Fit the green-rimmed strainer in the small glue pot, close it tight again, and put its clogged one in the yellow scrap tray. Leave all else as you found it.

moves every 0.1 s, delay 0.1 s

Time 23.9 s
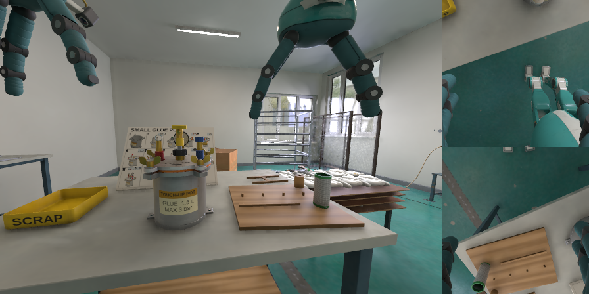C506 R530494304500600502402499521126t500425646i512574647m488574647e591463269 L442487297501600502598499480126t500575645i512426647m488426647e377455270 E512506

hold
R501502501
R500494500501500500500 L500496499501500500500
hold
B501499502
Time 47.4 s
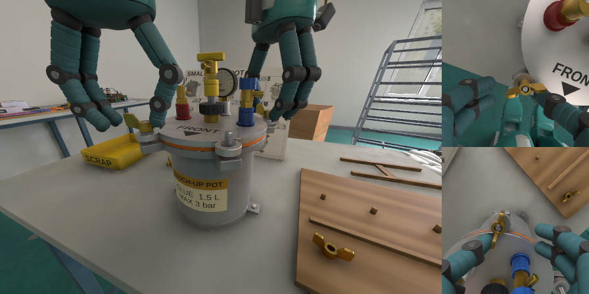C524 R517510308500600500536500407048t500465646i512530646m488529647e581457270 L472512295500600500600500499043t500530645i512470646m488470647e397456290 E513524

R517500483t500503499 L482500515e484497490
R524500493t500505499 L477499505e479498486
R524500506t500506499 L478500492t500497499
R520499518t500506499 L483500483
R508500524 L494501477t500494499
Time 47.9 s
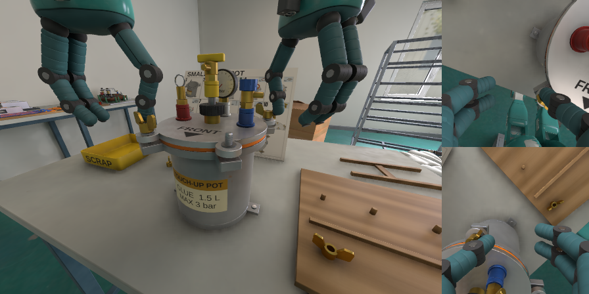C524 R526510304500600500537500407043t500469645i512530646m488529647e590457266 L462512298500600500600500499049t500536646i512470646m488470647e390456285 E513524

R496500525 L506501474
R484500518t500498501 L517500481t500496500
R477500508t500496501 L524500492
R477500495t500495501e485496506 L524500505t500502500
R481500485t500495501e494495502 L520500516t500504501
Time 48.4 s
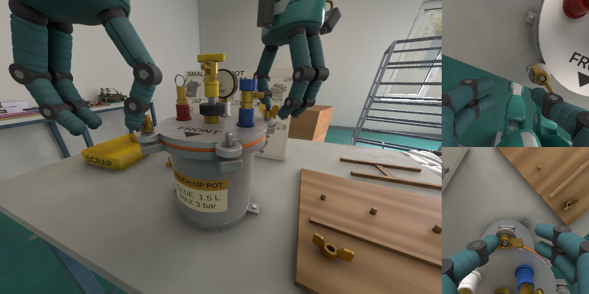C524 R521510312500600500536500407041t500472645i512530646m488529647e582458269 L468512291500600500600500499039t500526645i512470646m488470647e393455287 E513524

R491500477t500497501 L508500522t500506501
R503500475 L496499524t500506501
R516500481t500502500 L484499518
R523500490t500504499 L478500508
R524500504t500505499 L478500494
